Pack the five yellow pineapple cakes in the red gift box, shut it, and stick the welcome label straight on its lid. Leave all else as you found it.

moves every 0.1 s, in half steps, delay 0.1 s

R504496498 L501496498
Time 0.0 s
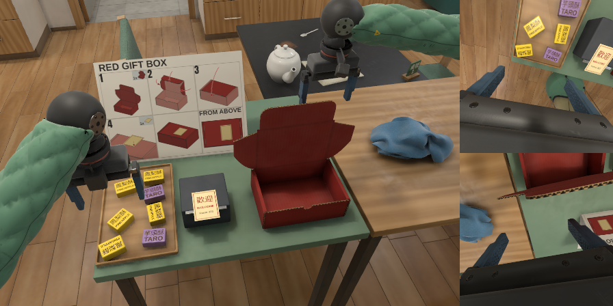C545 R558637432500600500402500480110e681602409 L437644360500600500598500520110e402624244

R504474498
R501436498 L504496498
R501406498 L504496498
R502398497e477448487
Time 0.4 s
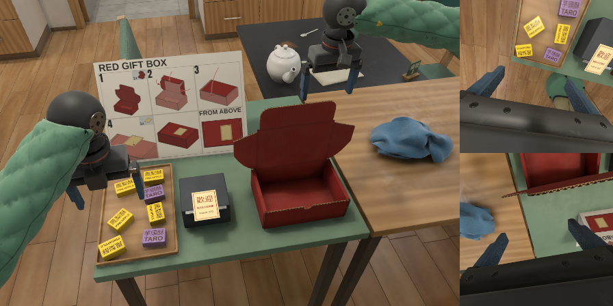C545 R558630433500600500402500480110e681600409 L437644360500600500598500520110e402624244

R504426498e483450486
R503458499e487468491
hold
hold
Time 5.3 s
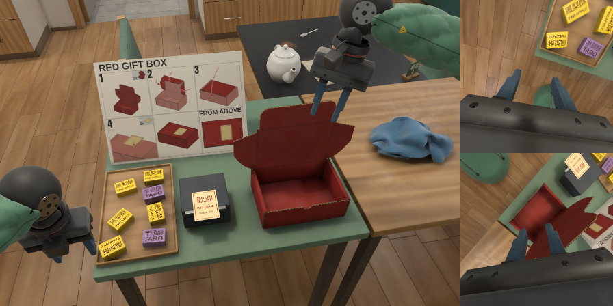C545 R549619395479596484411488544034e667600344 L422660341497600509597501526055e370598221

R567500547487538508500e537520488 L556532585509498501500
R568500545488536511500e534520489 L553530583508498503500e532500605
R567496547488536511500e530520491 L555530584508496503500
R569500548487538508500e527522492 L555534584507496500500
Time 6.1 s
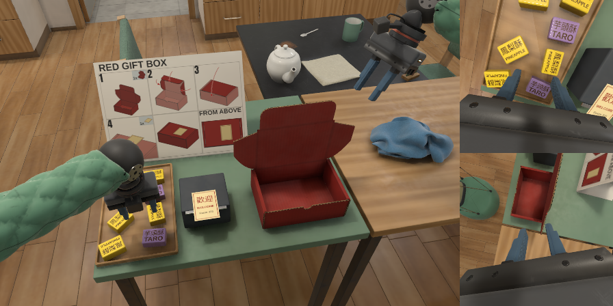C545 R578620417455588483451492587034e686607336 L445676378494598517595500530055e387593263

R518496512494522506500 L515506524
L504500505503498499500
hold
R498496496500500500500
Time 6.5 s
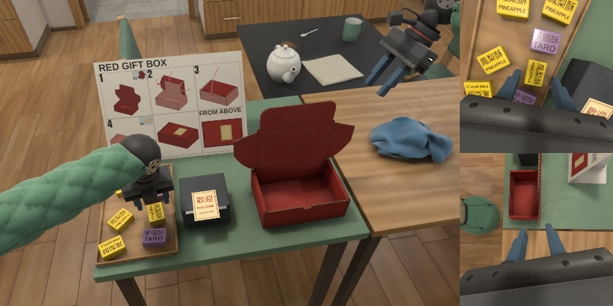C545 R581620420450586486463494593034e688608335 L448678383493598519595500532055e388593266

hold
hold
R498498499 L499496497
L498494496
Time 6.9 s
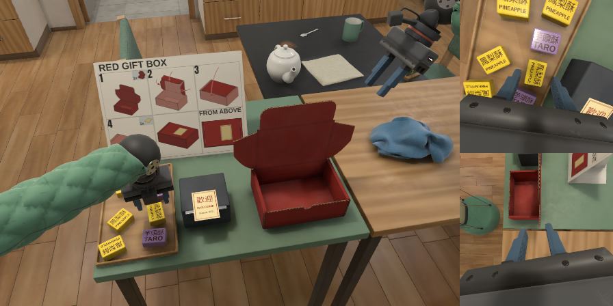C545 R581620420450586486463494593034e688609335 L448678383493598520595500532055e389593266

R497496498
hold
hold
hold
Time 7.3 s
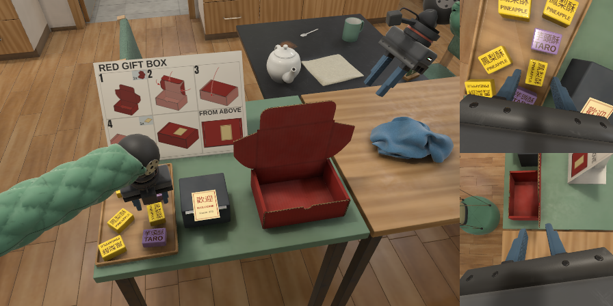C545 R581620420450586486463494593034e688608335 L448677383493598520595500532055e388593266

L501506498500500500494
L501514498
L501518498
L501520498
L501534498
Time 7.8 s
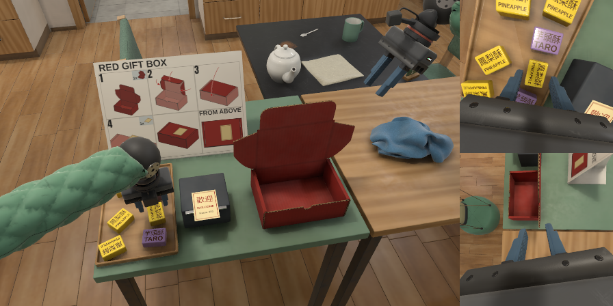C545 R581620420450586486463494593034e688608335 L448680383493598520595500532049e388594266

L499546497500502500500
L499540497
L499520497e506512516
Le509504515
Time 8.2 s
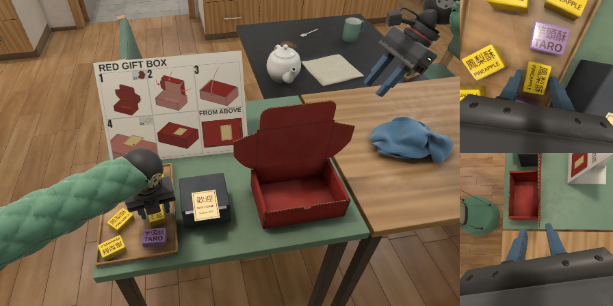C545 R581620420450586486463494593034e688608335 L448688383493598520595500531049e388598268

L502498497
hold
L501498498500500500460
L498498499500500500460
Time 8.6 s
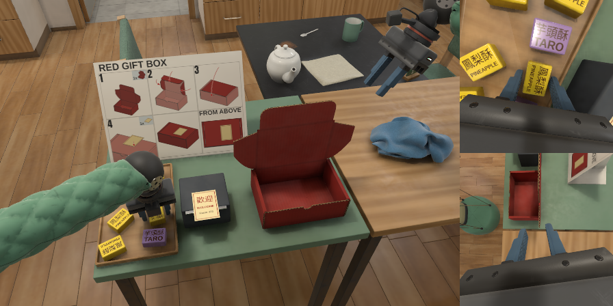C545 R581620420450586486463494593034e688609335 L448689383493598520595500531049e388598268

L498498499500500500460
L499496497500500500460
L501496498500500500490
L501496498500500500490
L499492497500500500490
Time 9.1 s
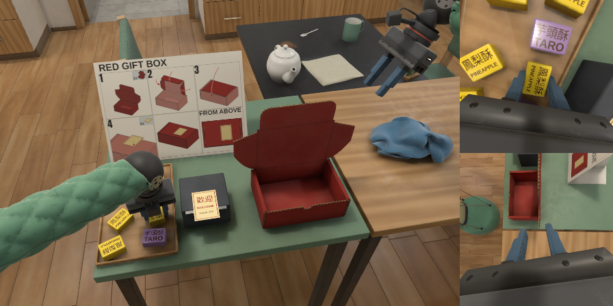C545 R581620420450586486463494593034e688609335 L448689383493598519595500531039e388598268

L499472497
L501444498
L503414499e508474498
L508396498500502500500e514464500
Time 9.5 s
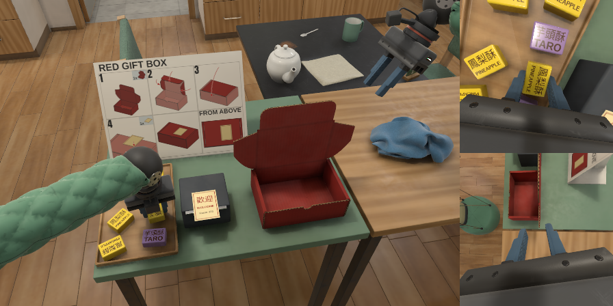C545 R581620420450586486463494593034e688609335 L448682383494598520595500531039e388595266

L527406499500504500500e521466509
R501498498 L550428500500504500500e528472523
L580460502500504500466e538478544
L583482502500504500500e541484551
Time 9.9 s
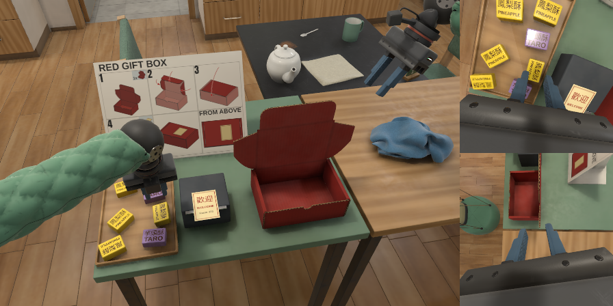C545 R581620420450586486463494593034e688609335 L454667383494598520596500529029e391589266

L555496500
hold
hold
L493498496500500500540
